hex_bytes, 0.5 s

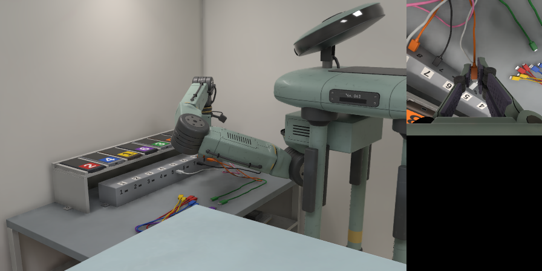R -5 450 1601, 0 100 0, 5 0 -100, 12. Base. Camera 570, 0 23 97, 100 2 0

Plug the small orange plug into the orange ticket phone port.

6EC6276F480E7FDCABFFA800800800
